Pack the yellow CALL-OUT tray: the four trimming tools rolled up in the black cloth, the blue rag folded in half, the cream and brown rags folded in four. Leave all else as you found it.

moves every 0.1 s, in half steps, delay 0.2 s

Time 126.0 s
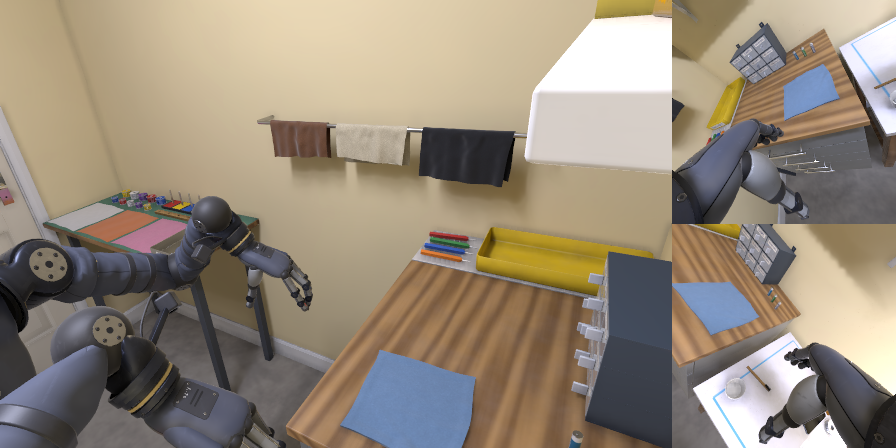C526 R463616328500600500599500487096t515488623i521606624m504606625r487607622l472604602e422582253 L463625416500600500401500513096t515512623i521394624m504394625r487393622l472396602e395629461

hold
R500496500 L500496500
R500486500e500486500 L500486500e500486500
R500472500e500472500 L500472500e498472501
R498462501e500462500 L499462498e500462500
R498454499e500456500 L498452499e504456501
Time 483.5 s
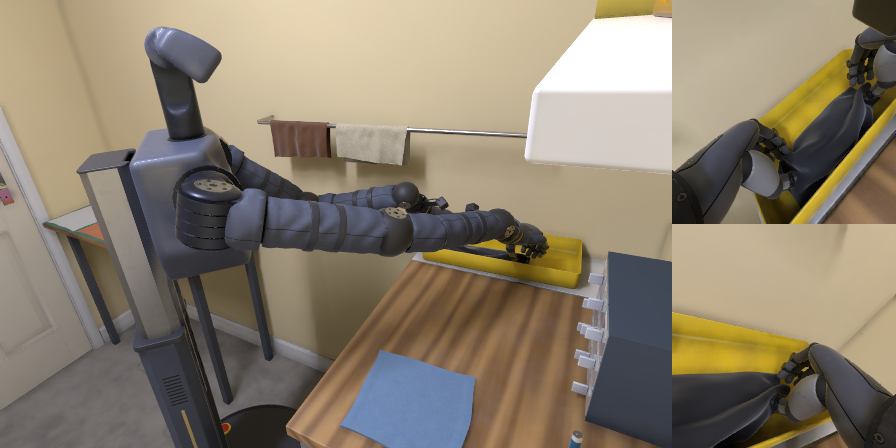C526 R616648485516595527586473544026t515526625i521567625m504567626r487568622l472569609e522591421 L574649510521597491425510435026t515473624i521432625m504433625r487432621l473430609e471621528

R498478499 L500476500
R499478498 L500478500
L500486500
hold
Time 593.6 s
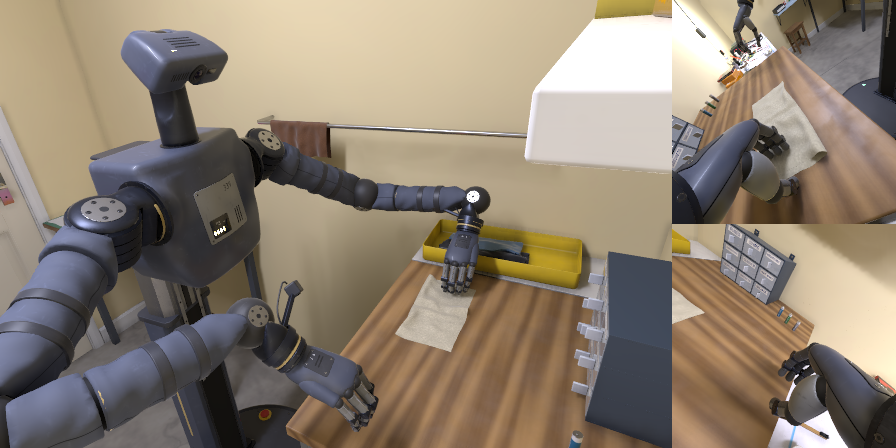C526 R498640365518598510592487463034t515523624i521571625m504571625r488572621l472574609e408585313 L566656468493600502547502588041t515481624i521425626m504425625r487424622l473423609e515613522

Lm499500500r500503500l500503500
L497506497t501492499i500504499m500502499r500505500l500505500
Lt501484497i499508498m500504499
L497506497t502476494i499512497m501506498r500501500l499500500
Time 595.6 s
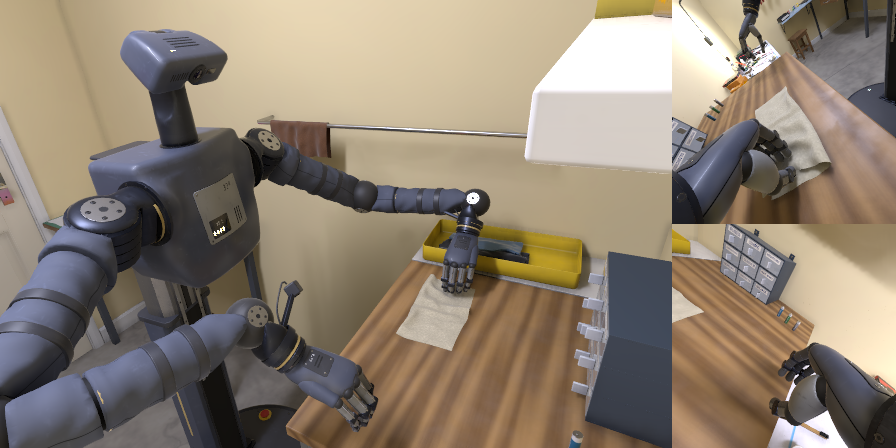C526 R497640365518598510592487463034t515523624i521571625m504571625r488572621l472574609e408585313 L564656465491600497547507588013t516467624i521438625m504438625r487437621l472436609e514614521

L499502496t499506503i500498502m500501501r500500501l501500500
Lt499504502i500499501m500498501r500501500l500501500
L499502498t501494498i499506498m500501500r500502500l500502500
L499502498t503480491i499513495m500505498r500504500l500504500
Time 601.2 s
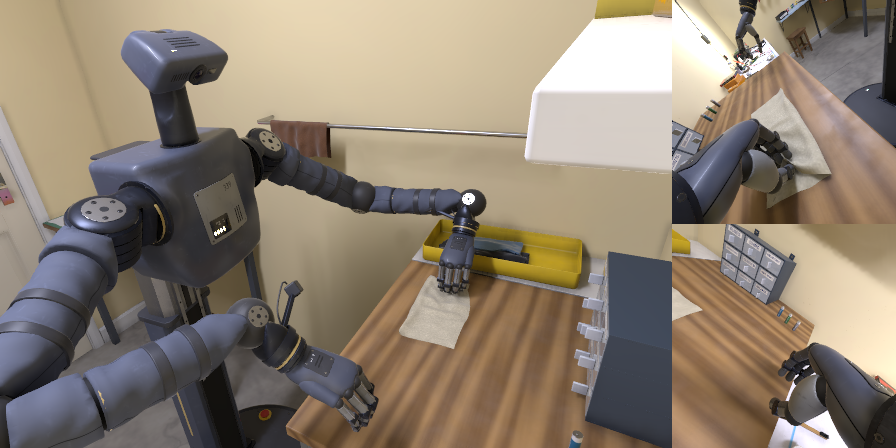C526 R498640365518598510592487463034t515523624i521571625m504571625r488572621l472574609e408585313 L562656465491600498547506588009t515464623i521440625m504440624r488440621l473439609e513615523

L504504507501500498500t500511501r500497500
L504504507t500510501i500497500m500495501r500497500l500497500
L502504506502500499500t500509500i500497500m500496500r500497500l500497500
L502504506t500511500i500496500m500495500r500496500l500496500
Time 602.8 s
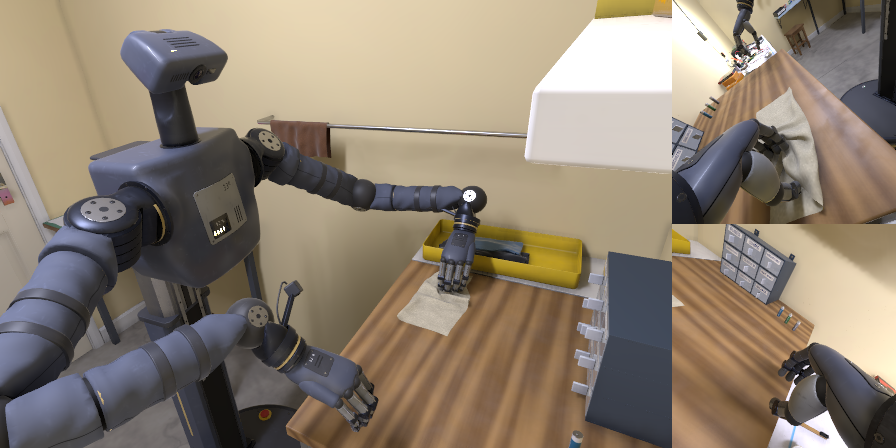C526 R498640365518598510592487463034t515523624i521571625m504571625r488572621l472574609e408585313 L564656469493600500547503588048t515487624i521425626m504423625r487425622l473423609e513613524

L499506498t500493499i500505500m500504500r500504500l500505500
Lt499503501i500501501m500503500r500506500l500506500
L500502500t499506502m500503501r500505500l500505500
Lt499506502i500499501r500504500l500504500
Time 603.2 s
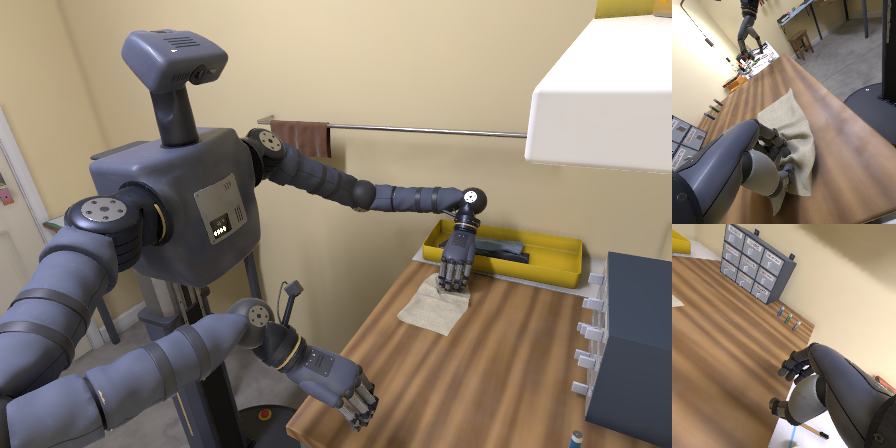C526 R498640365518598510592487463034t515523624i521571625m504571625r488572621l472574609e408585313 L564657469490599496547508588016t517464621i521438623m504427624r487431622l473429609e513614524

Lt499507502r500503500
Ll500502500
Lt499506502m500501500r500502500
Lt499506502
hold
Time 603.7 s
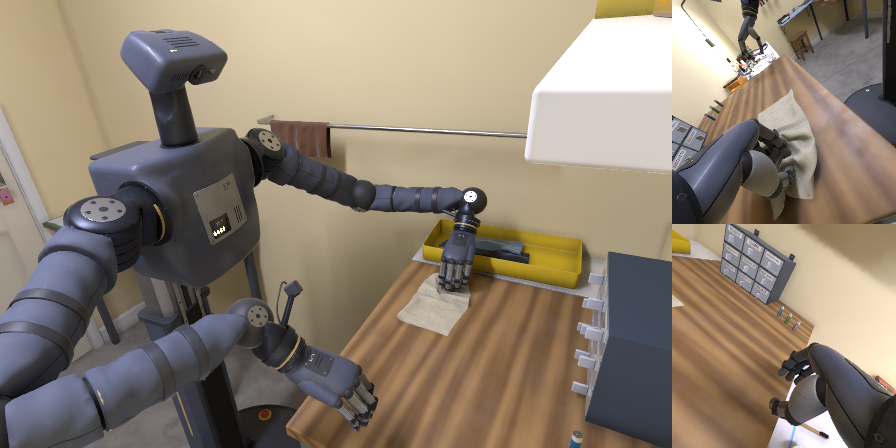C526 R497640365518598510592487463034t515523624i521571625m504571625r488572621l472574609e408585313 L564656469490599496547508588019t516468622i521437625m504430625r487438622l473436609e513614524

Ll500501500
Lt500500501i500503500m500502500
Lt501491498i500507498m500505499
L500506500t502481493i499513496m500507498r500501500l499501500
L498504499502500499500t502479492i499513496m500508498r500502500l499502500
Lr500503500l500503500
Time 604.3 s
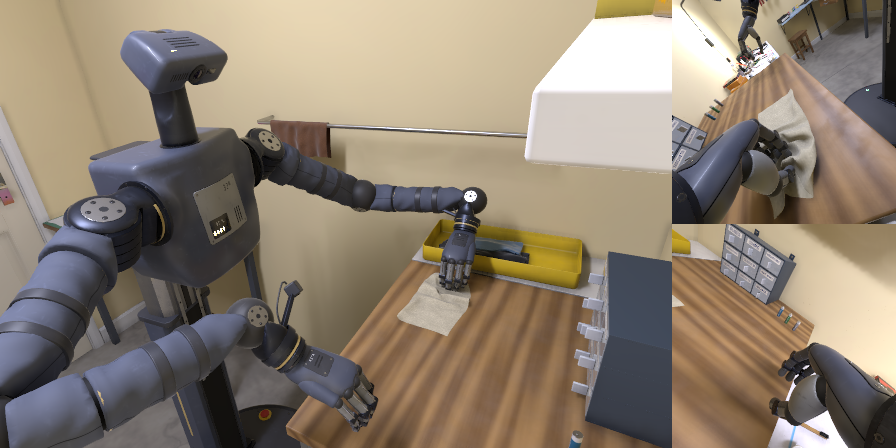C526 R498640365518598510592487463034t515523624i521571625m504571625r488572621l472574609e408585313 L564656469490599496547508588010t516463622i521442624m504434624r487438622l473437609e513614524

Li500510496m500505499r500503500l500503500
L499500498t501485494i500512496m500505499r500503500l500503500
L499500498502500499500r500503500l500503500
L499500496t501484493m500504499
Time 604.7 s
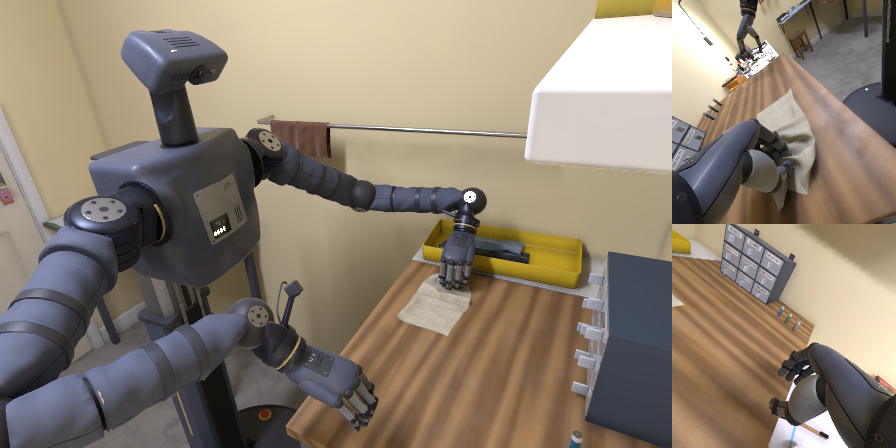C526 R498640365518598510592487463034t515523624i521571625m504571625r488572621l472574609e408585313 L564657469491600497547507588001t517458621i521444624m504440623r487442622l472440609e513614524

Li499514495m500504499r500502500l500502500
L498500499502500499500t501483493r500502500l500502500
L498500499m500503500l500502500
Lt502482492i499515494m500503499r500502500l500502500
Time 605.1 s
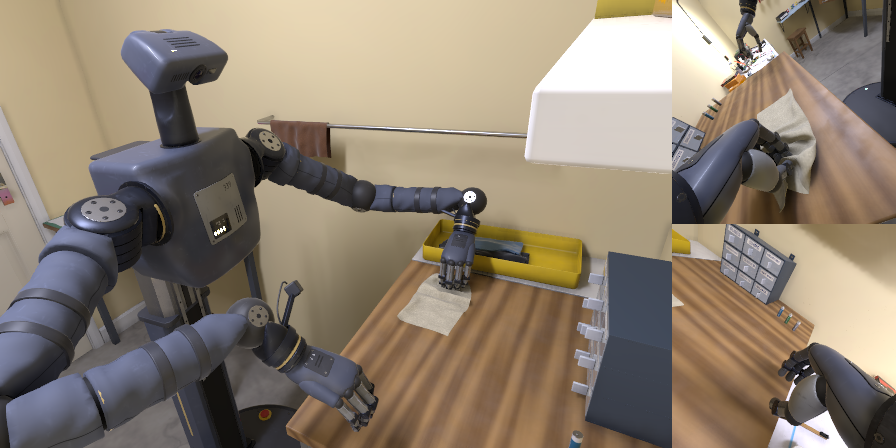C526 R498640365518598510592487463034t515523624i521571625m504571625r488572621l472574609e408585313 L563656469491600498547506588000t517457621i521444625m504443623r487445622l472443609e513614524

Li499516494m501504499r500502500l500502500
Li498516494
Lt502482492
Li497516494m500505499r500501500l500501500
hold
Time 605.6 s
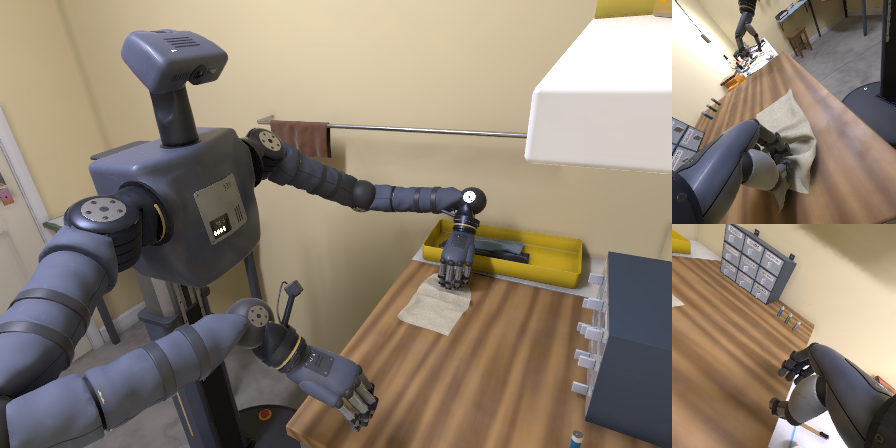C526 R498640365518598510592487463034t515523624i521571625m504571625r488572621l472574609e408585313 L563656469491600499547505588000t516456621i522444625m505443623r487448622l473446609e513614524

Lt503481491i499517493r500501500l500501500
Lt503480491i500518493m500505498r500502500l500502500
hold
hold
Lt503479490m501506498
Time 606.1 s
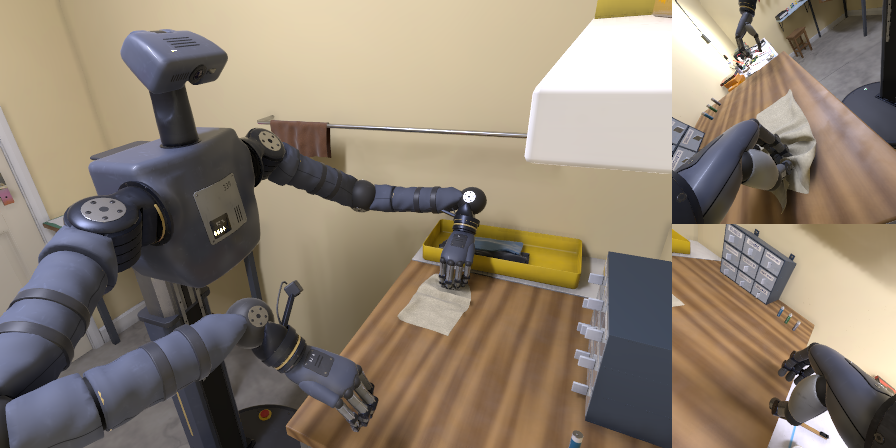C526 R498640365518598510592487463034t515523624i521571625m504571625r488572621l472574609e408585313 L563656469491600498547505588000t515457622i521445626m504444624r487449622l473447610e513614524

hold
L500498500
L499494498502500499500
L497488497
L497486497501500498500
L498486499501500498500
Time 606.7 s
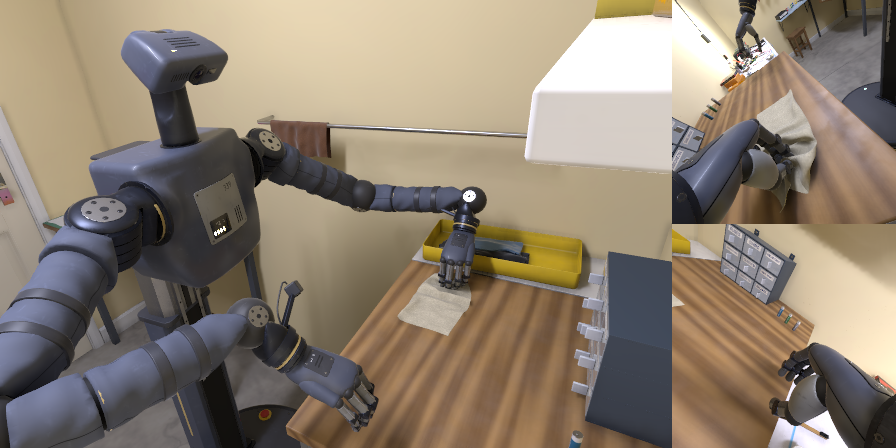C526 R498640365518598510592487463034t515523624i521571625m504571625r488572621l472574609e408585313 L563656468491600499547505588000t515456622i522445626m504444624r487450622l473448609e513614524

L498486499502500499500r500501500
L499486496502500499500
L499488496504500499500i497518492
L497486497
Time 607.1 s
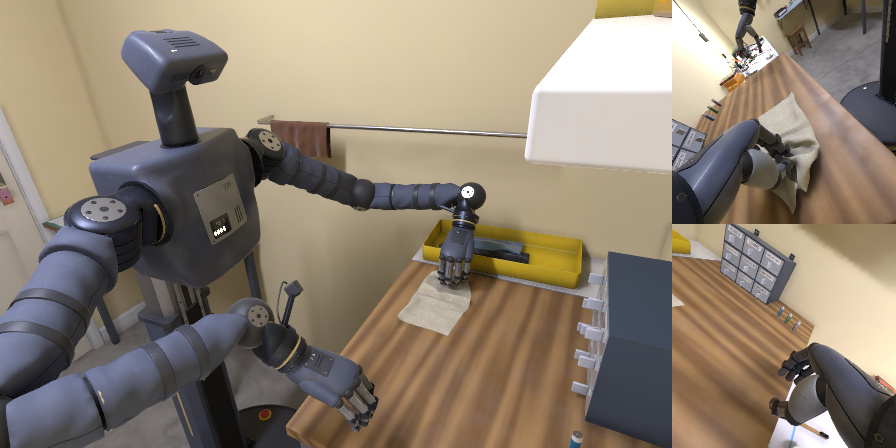C526 R498640365518598510592487463034t515523624i521571625m504571625r488572621l472574609e408585313 L563653468492600500547503588000t515456622i522445626m504444624r487450622l473448609e513613525

L498486499502500499500
L499486498
L499486498501500498500
hold
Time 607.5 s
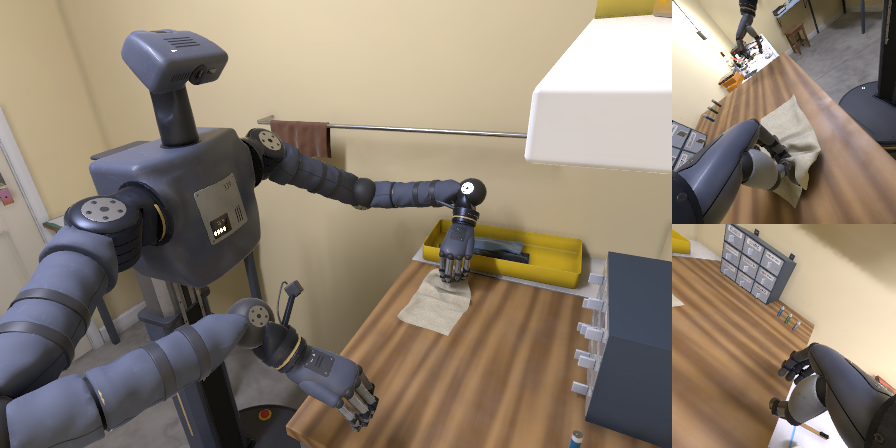C526 R498640365518598510592487463034t515523624i521571625m504571625r488572621l472574609e408585313 L562650467493600502547501588000t512456622i517444626m504443625r487451622l473448609e514612525

hold
L500500500
hold
L499498498
L498490494
L496478491499500502500
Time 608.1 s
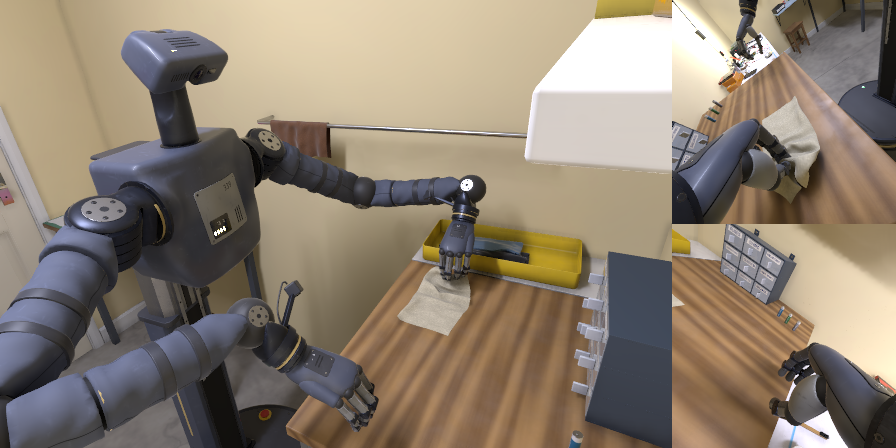C526 R498640365518598510592487463034t515523624i521571625m504571625r488572621l472574609e408585313 L562648467494600503547500588000t512456622i517444626m504443625r487451622l473448609e514612525

L495472489
L495472487498500501500
L494472485496500501500
L494472485
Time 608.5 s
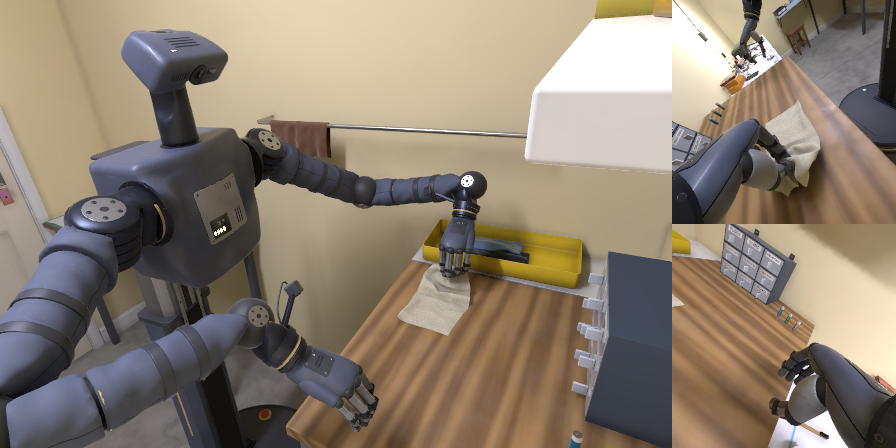C526 R498640365518598510592487463034t515523624i521571625m504571625r488572621l472574609e408585313 L562644465493600502547501588000t512456622i517444626m504443625r487451622l473448609e515611524

L492474486497500503500
L490474486497500503500
L490474486497500503500
L492476484494500502500
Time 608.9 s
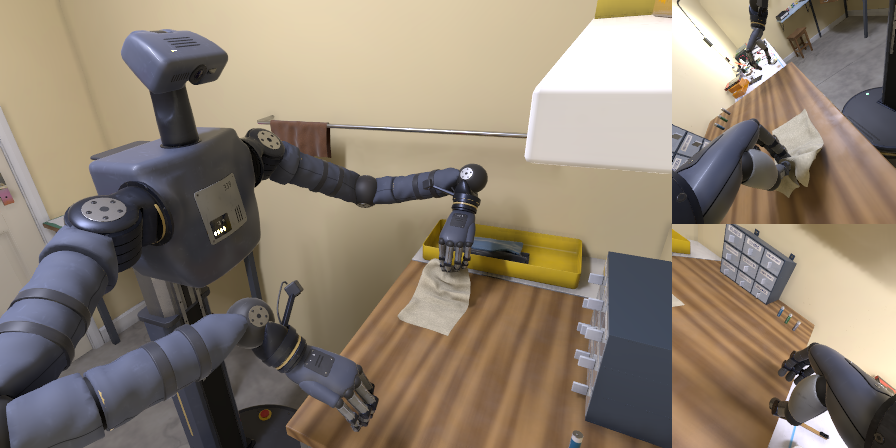C526 R498640365518598510592487463034t515523624i521571625m504571625r488572621l472574609e408585313 L560638462492600500547504588000t512456622i517444626m504443625r487451622l473448609e516610523

L492476484494500502500
L490476484497500503500
L489476482497500503500
L489478482497498503500
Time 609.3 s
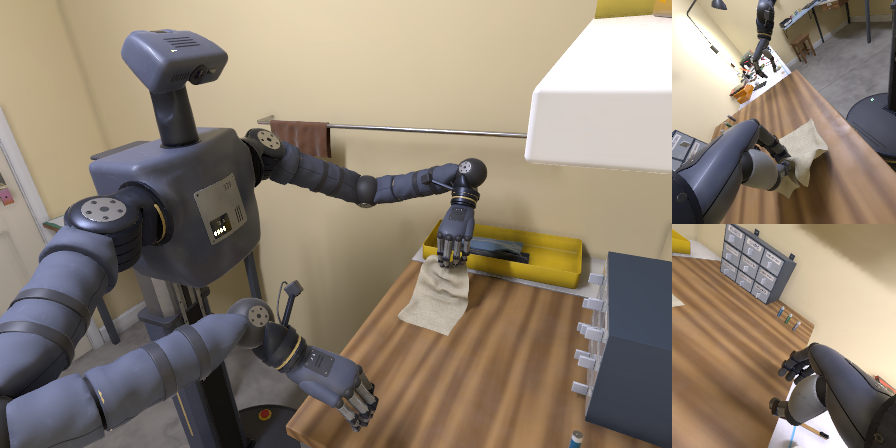C526 R498640365518598510592487463034t515523624i521571625m504571625r488572621l472574609e408585313 L558633458491599497547507588000t512456622i517444626m504443625r487451622l473448609e516610522

L493486487e502496501
L497496495498500501500
hold
L501500502
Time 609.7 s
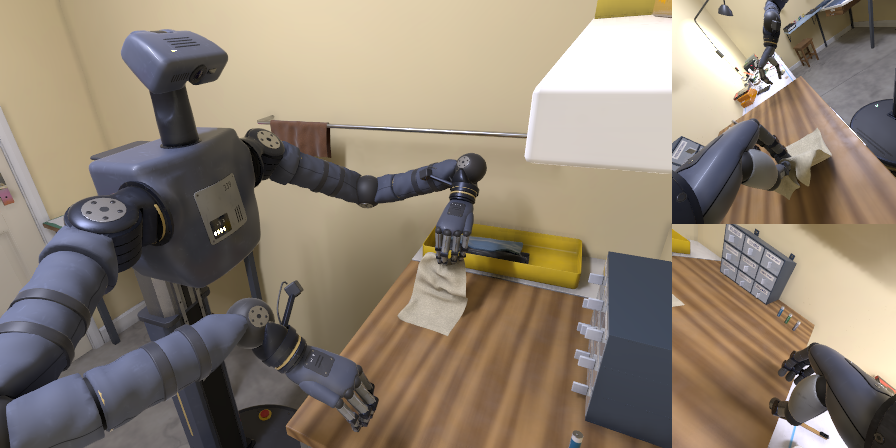C526 R498640365518598510592487463034t515523624i521571625m504571625r488572621l472574609e408585313 L556628455489599495546510588000t512456622i517444626m504443625r487451622l473448609e517609521

hold
hold
L492474486496492501500
L486450469494486502500
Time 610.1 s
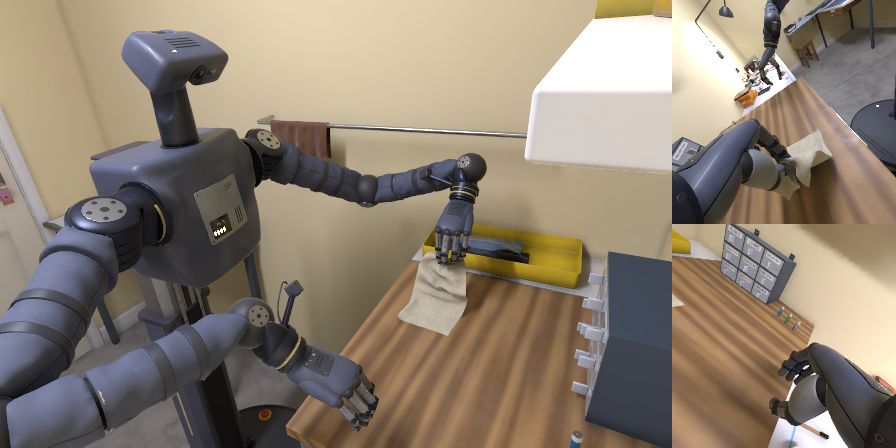C526 R498640365518598510592487463034t515523624i521571625m504571625r488572621l472574609e408585313 L556628455489599494546511588000t512456622i517444626m504443625r487451622l473448609e517609521

L482444463492484502500
L485446465491482504500
L485452467491482504500
L486458469493482504500
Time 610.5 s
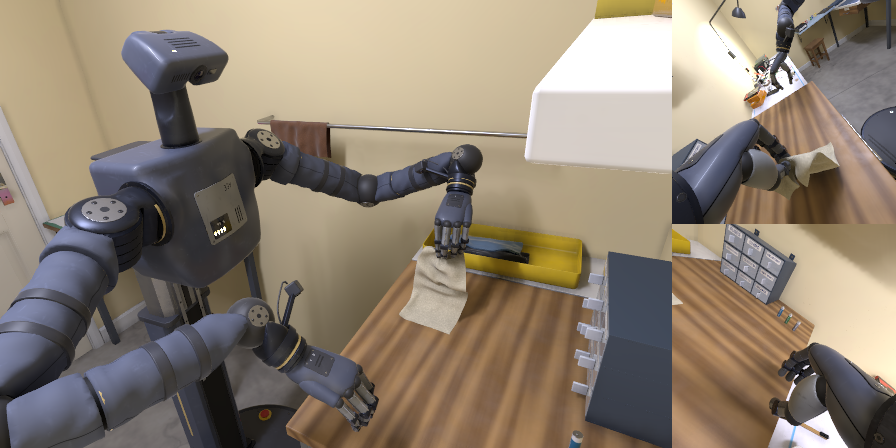C526 R498640365518598510592487463034t515523624i521571625m504571625r488572621l472574609e408585313 L554620449489599489538514591000t512456622i517444626m504443625r487451622l473448609e518609520

L486466471492480502500
L489472472492476500500
L489476472494472500500
L489478472494470500500
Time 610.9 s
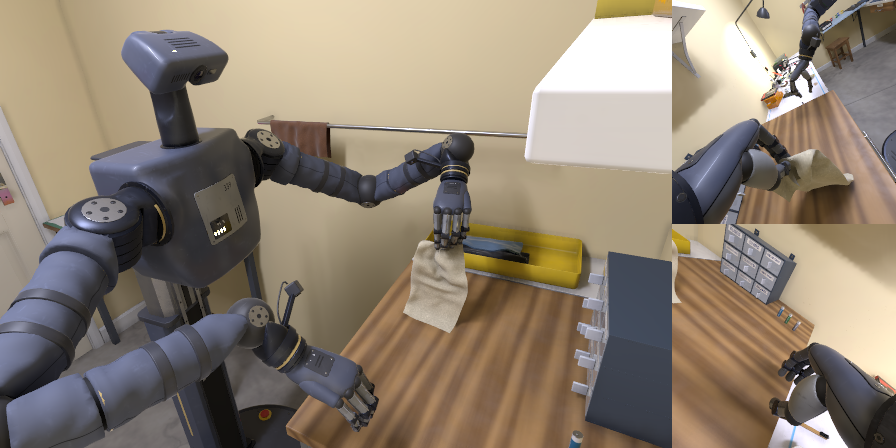C526 R498640365518598510592487463034t515523624i521571625m504571625r488572621l472574609e408585313 L551610442488598482525521595000t512456622i517444626m504443625r487451622l473448609e518609520

L489478474492470500500
L489480474491472498500
L489482474493472498500
L489484474494470500500
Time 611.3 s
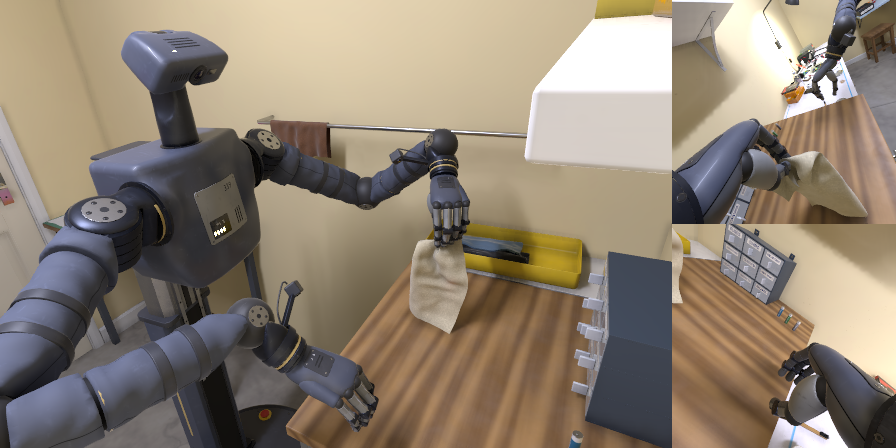C526 R498640365518598510592487463034t515523624i521571625m504571625r488572621l472574609e408585313 L548605435493596475503526597000t512456622i517444626m504443625r487451622l473448609e516611521

L490488476494470500500
L490492476494470500500
L490494476494470500500
L490496478495472497500
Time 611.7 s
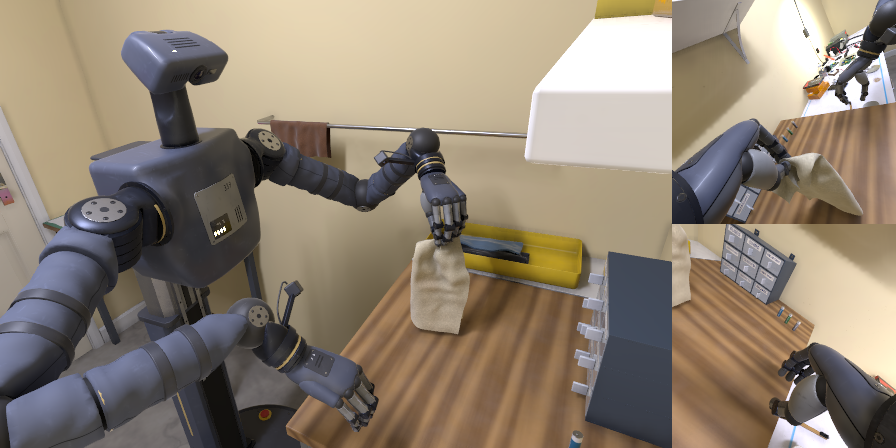C526 R498640365518598510592487463034t515523624i521571625m504571625r488572621l472574609e408585313 L546602429501595469482530594000t512456622i517444626m504443625r487451622l473448609e515613521

L488498478497472497500
L488498478497470497500
L488500478499470496500
L489500480499470496500
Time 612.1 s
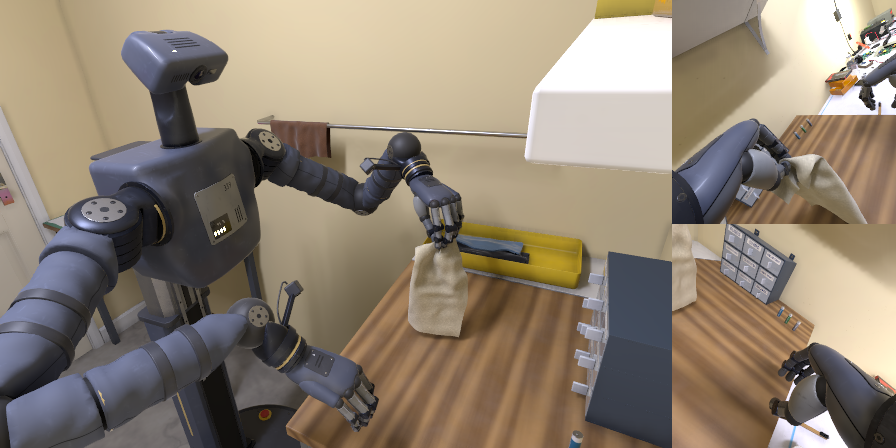C526 R498640365518598510592487463034t515523624i521571625m504571625r488572621l472574609e408585313 L545601424509594467462534586000t511456622i517444626m504443625r487451622l473448609e514615519

L491500480499470496500l500501500
L491500480499470496500
L489500480499470496500
L489500480501470496500
